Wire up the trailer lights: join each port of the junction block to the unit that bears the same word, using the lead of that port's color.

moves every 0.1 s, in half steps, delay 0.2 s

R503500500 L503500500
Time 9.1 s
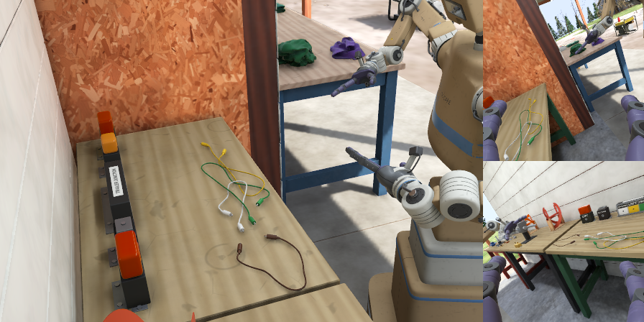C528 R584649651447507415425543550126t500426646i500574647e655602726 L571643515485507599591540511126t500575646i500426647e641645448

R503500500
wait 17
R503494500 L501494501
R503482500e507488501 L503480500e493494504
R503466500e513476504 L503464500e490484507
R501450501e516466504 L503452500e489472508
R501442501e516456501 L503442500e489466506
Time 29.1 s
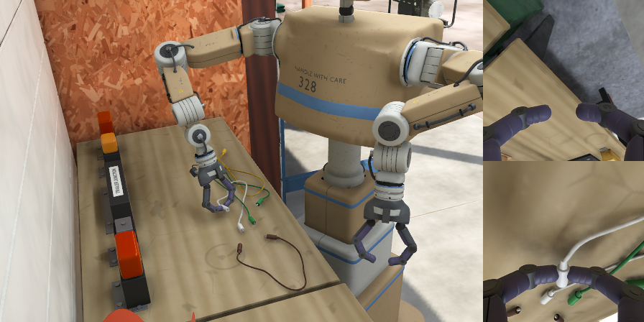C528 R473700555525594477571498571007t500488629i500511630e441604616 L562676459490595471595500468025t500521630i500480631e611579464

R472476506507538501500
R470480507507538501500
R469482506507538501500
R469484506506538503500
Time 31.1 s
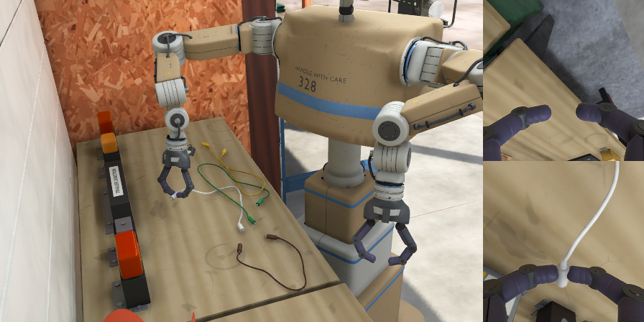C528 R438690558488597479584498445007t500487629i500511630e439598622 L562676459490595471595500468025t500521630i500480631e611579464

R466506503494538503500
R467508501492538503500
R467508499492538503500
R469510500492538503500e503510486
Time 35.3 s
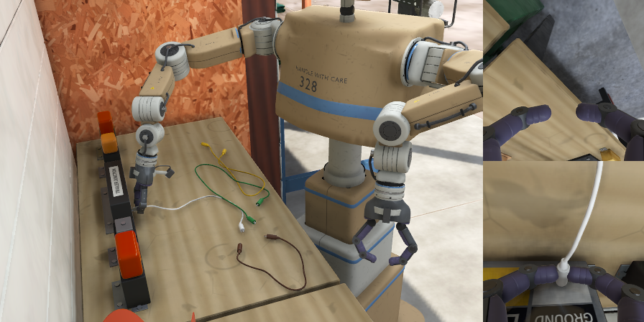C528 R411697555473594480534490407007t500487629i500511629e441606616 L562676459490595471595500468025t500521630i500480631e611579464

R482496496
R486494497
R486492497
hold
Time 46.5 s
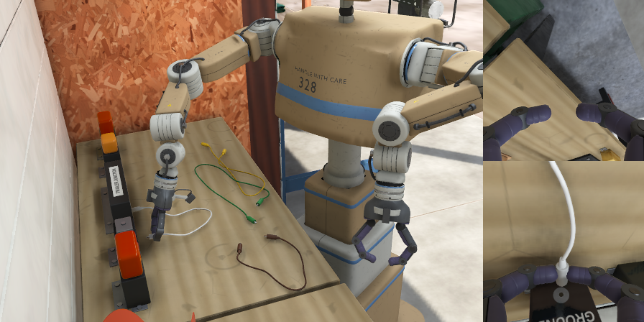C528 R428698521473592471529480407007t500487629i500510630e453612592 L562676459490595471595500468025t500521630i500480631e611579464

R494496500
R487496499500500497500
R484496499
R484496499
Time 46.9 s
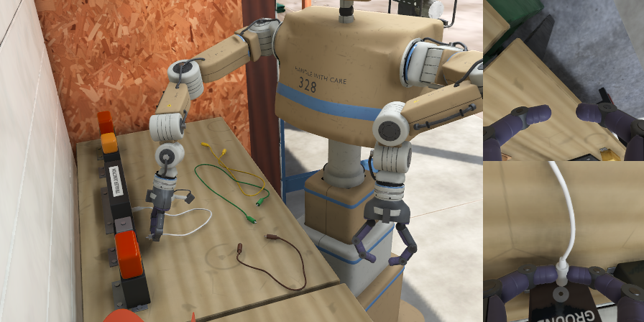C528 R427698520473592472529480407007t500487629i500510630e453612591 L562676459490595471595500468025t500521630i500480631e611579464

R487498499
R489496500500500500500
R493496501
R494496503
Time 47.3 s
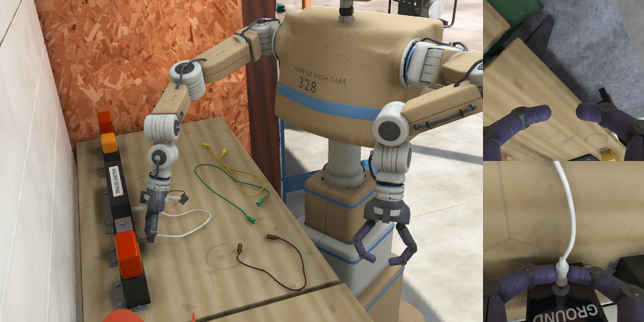C528 R424698519474592472529479406007t500487629i500510630e455612589 L562676459490595471595500468025t500521630i500480631e611579464

R494498503
R493496504t500508496i500487491
R493496504t500510495i500484490
R490496504t500511494i500482488
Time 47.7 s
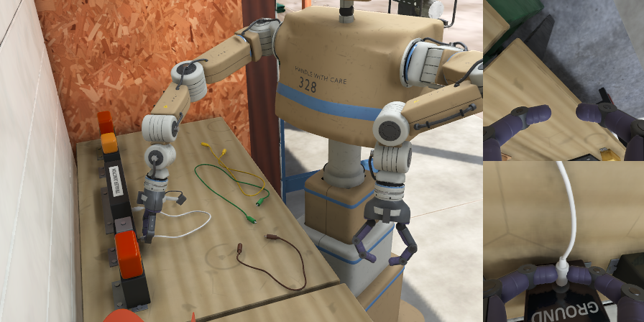C528 R422698519474592472529479406007t500487629i500510630e456612587 L562676459490595471595500468025t500521630i500480631e611579464

R487496504t500513493i500480486
R486494503t500514492i500478484
R486494503t500516490i500476481
R483494503
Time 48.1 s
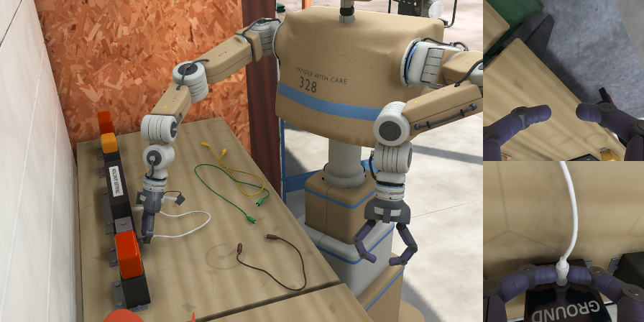C528 R422698519475593472529480407006t500487629i500510630e457612587 L562676459490595471595500468025t500521630i500480631e611579464

R482494501
R482492501i500476482
hold
R489492503
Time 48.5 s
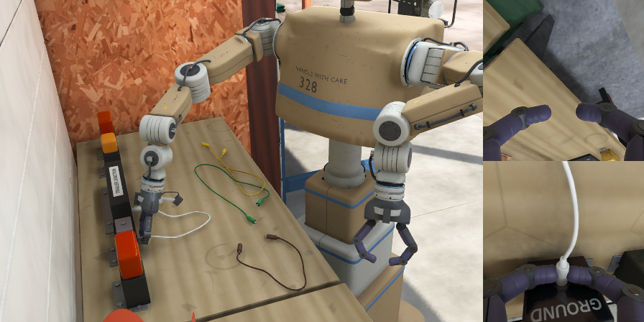C528 R420698518475593472529480406006t500487629i500510629e458612585 L562676459490595471595500468025t500521630i500480631e611579464

hold
hold
R492494503
R496494504
R501496504
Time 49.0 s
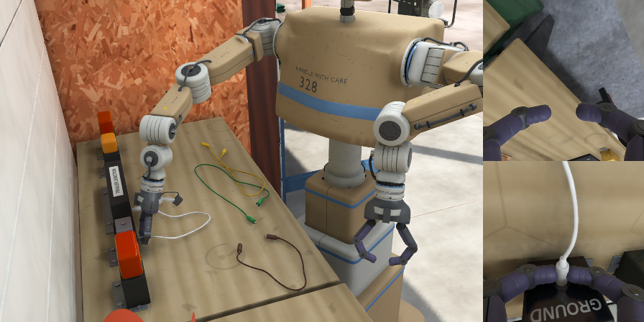C528 R420698518475593472529480407006t500487629i500510629e459612584 L562676459490595471595500468025t500521630i500480631e611579464

R506498503
R507498504
hold
R506496503
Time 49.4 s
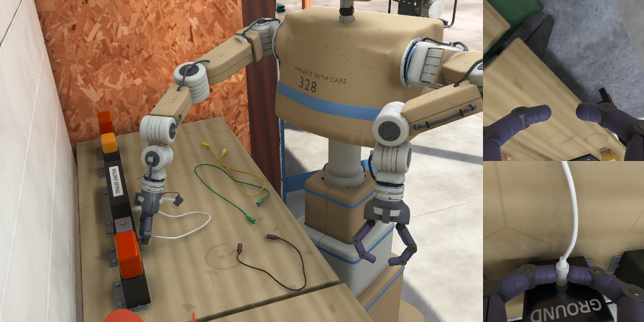C528 R420698518474592472529480406006t500487629i500510629e458612586 L562676459490595471595500468025t500521630i500480631e611579464

hold
Rt500512493i500481488
R503496503t500504498i500493497
Rt500499500i500501500
R500498503t500497500i500503500
Rt500497500i500504500
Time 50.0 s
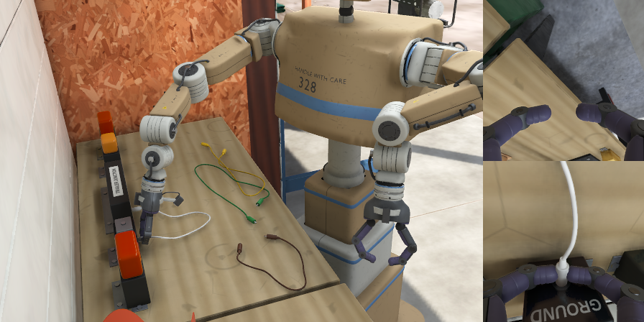C528 R421698518474592472529479406006t500487629i500510630e457612586 L562676459490595471595500468025t500521630i500480631e611579464

R501498504
hold
Rt500499500
hold
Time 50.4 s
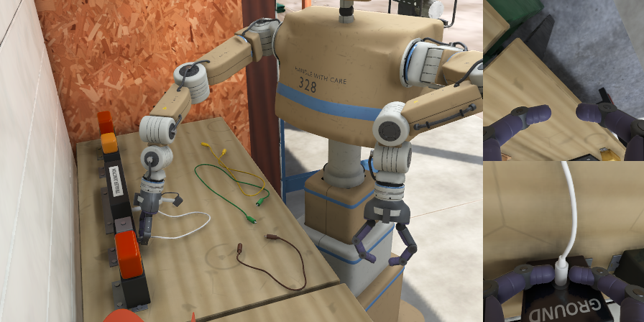C528 R420698518474592472529479406014t500483629i500513630e458612585 L562676459490595471595500468025t500521630i500480631e611579464

R504496507
R506496508t500501500i500502500
R504496510
R503496508t500501501
Rt500500501
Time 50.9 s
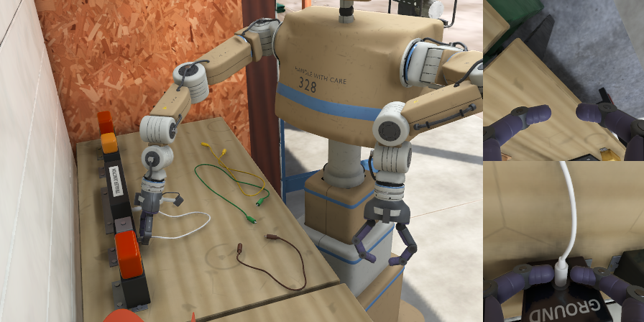C528 R421698518474592472529479406016t500483629i500515630e457612586 L562676459490595471595500468025t500521630i500480631e611579464

hold
R507490507t500496500i500504500
R518476510500498500500
R527466513503490500500e484474516
R531462517506480500500
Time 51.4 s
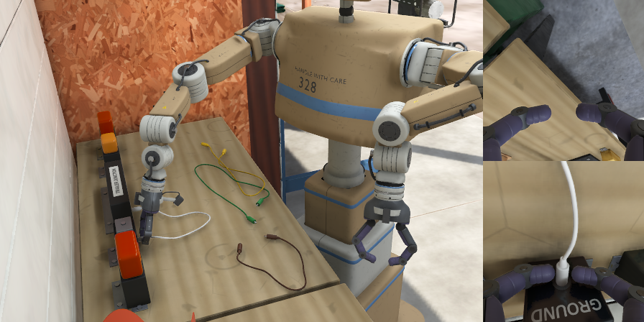C528 R421697518474592472529479406018t500482630i500517630e457612587 L562676459490595471595500468025t500521630i500480631e611579464

R537466520507470501500
R544470521508464500500
R545476523508462500500
R547480524507462501500
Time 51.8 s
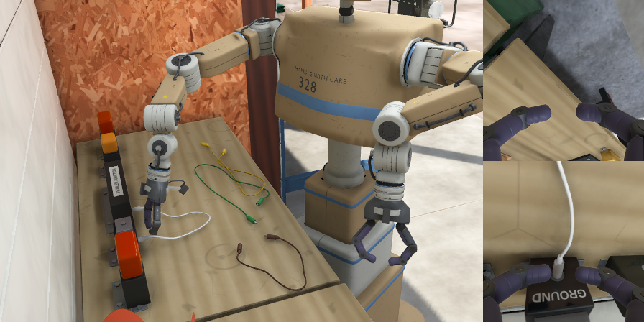C528 R427691521477593471541482410024t500479630i500520630e452606592 L562676459490595471595500468025t500521630i500480631e611579464

R548484525507462501500
R548486525506462500500
R548488525506462500500
R548490525504462501500
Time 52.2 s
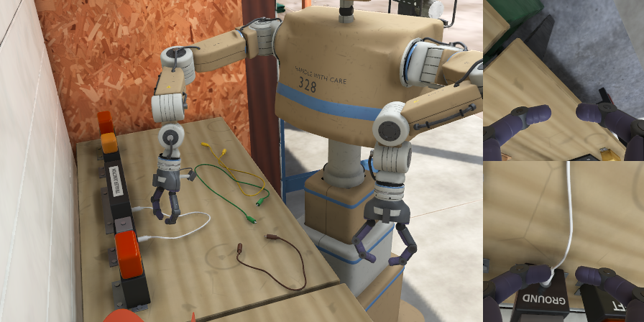C528 R436687525483594471563487423024t500479630i500520630e448602597 L562676459490595471595500468025t500521630i500480631e611579464

R548492525504462501500
R550494527504462501500e494488511
R551496525503462500500e496490507
R551498525503462500500
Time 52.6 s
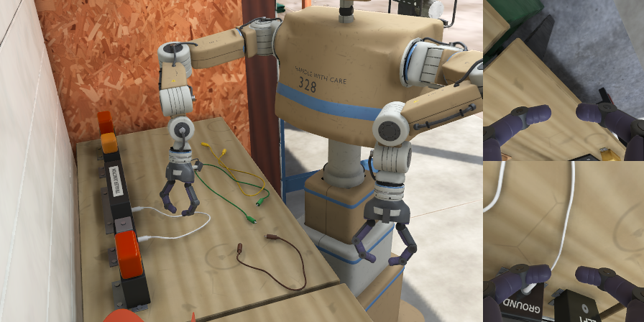C528 R446685530490595470582491443024t500479630i500520630e446600601 L562676459490595471595500468025t500521630i500480631e611579464

R548498525501462501500
R548498525501462501500
R548500525501462501500
R548502525500462500500
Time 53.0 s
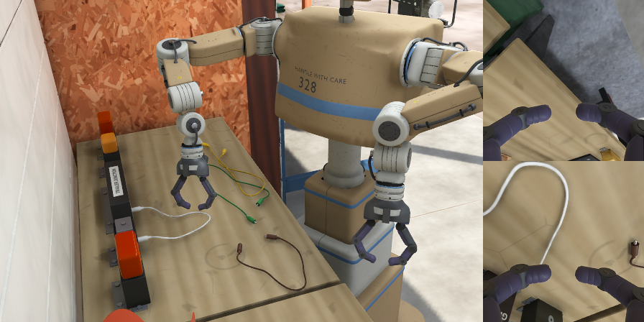C528 R456685534497595470594492466024t500479630i500520630e444599604 L562676459490595471595500468025t500521630i500480631e611579464

R550502524499462501500
R550504524499462501500
R548506525499462501500
R548506525497462500500
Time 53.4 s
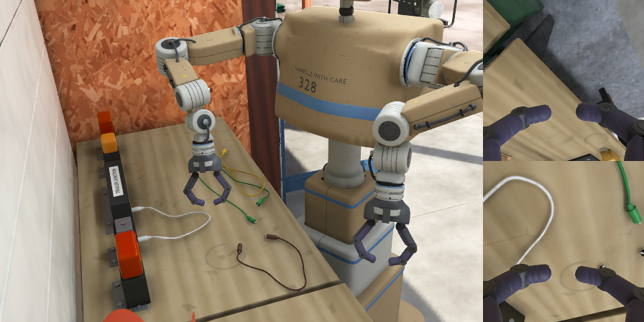C528 R466686539504595470600494493024t500479630i500520630e443599606 L562676459490595471595500468025t500521630i500480631e611579464

R550506524496462501500
R548508523496462501500e500504500
R548512523496462501500e500508500
R548512523494462500500e503508497
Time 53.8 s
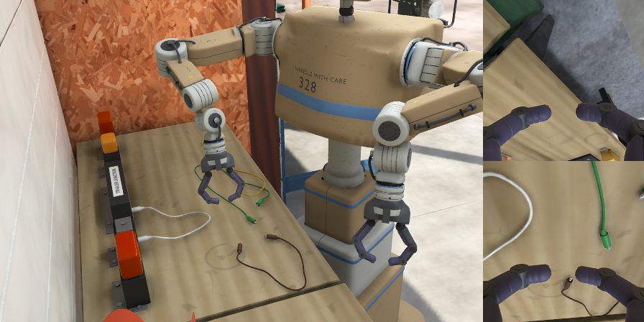C528 R476687544511595471598495520024t500479630i500520630e443600607 L562676459490595471595500468025t500521630i500480631e611579464

R545514520494464500500e503514497
R538518516493468501500
R531518511496474501500
R523518508496478501500
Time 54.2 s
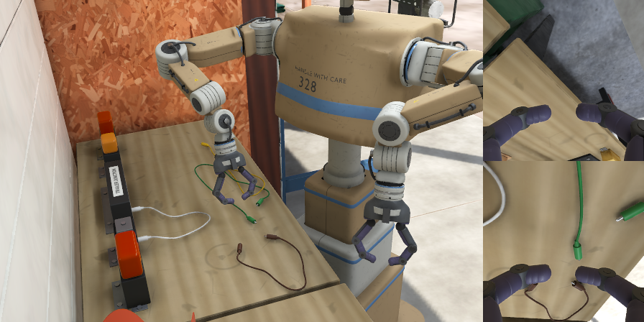C528 R485690547517594471590497543024t500479630i500520630e443602607 L562676459490595471595500468025t500521630i500480631e611579464

R514512503497486500500
R506506503
hold
hold
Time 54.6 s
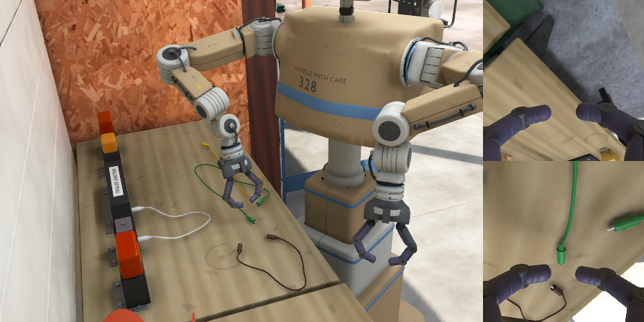C528 R491694549521593471581500559024t500479630i500520630e444605607 L562676459490595471595500468025t500521630i500480631e611579464

R501498501
R503506497499498501500
R508522486
R511534483500496500500
R508540486
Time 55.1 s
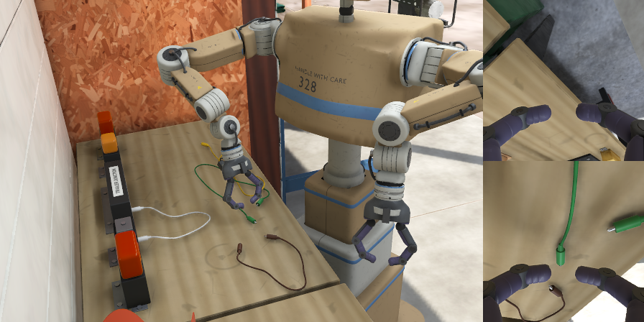C528 R491695548521593471580500560024t500479630i500520630e444606606 L562676459490595471595500468025t500521630i500480631e611579464

R506538492
R503530497
R501518501
hold
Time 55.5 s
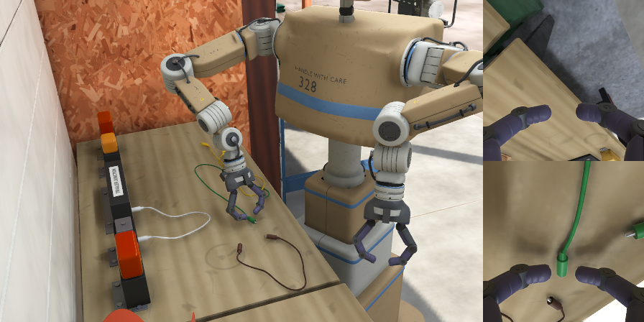C528 R493702545522593472579499561024t500479630i500520630e447612603 L562676459490595471595500468025t500521630i500480631e611579464

hold
Rt500506501i500496501
hold
Ri500496500
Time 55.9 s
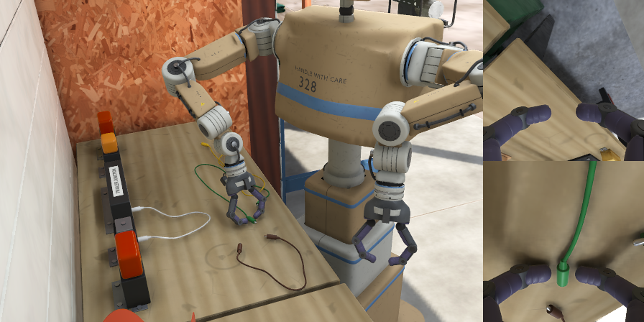C528 R493705545522593472579500561023t500480629i500520630e447613603 L562676459490595471595500468025t500521630i500480631e611579464

Rt500503500i500495500
Ri500495500
Rt500502500i500495500
Rt500500499i500497499
